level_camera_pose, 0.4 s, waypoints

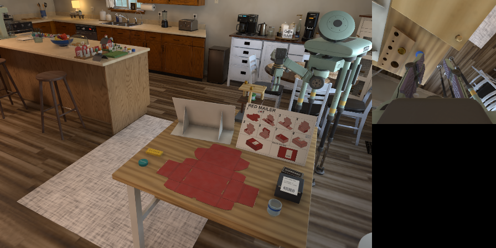R 652 641 1768, -1 100 1, -6 -1 100, 44. Base. Camera 927, 1 48 88, 100 -2 0
R663660692499600501494499600044 B500500500

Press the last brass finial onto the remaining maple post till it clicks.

R692678675500600500494500600044
